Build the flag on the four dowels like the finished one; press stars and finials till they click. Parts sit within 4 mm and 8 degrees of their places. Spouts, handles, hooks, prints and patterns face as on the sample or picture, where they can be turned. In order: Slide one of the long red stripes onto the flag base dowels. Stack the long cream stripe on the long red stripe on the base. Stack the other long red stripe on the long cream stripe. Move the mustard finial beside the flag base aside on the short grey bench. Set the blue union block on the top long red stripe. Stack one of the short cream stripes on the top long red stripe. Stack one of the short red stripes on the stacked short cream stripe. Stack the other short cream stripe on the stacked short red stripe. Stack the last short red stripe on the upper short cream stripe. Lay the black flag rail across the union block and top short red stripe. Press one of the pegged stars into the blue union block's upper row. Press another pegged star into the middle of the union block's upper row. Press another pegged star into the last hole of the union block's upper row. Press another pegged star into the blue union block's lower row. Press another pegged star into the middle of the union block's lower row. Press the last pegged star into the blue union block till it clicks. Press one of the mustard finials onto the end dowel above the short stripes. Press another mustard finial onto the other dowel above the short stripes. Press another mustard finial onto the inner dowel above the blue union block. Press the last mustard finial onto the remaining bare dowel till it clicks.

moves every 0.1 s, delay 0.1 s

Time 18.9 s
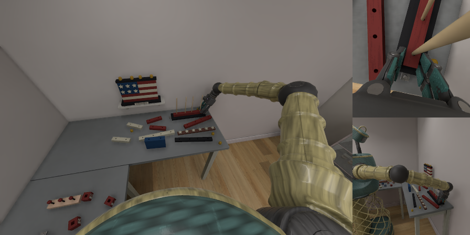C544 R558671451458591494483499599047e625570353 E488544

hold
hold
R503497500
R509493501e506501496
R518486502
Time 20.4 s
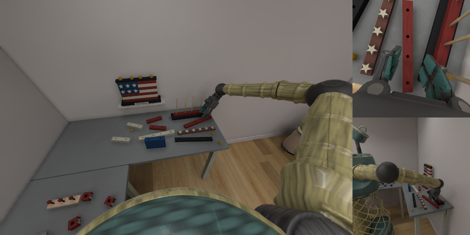C544 R554662428459591492480499598052e640562340 E488544

R453499473e489492508
R452499473499499500500e486491510
R452498474499499500500e485493511
R452498474500498500500
R454499473
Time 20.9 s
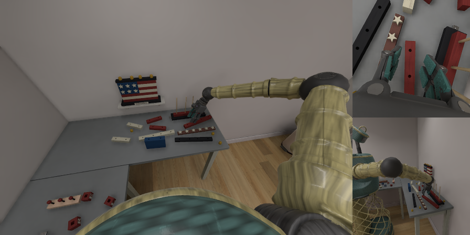C544 R531662415459591491478500598052e634557345 E488544

R453499473499499501500
R453499473499498501500e476493515
R454500475e475494515
R455502475500499500500e473492515
R463504479500499500500e476495513
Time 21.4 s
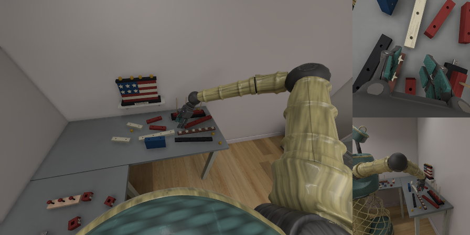C544 R506662401459591490476500597052e622552353 E488544

R476506486
R488505493
hold
hold
R500500500500499500500
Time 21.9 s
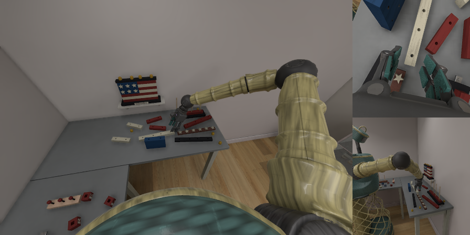C544 R495664395459591489475500597052e613551358 E488544

hold
hold
R499506501
R499512502
R500519501
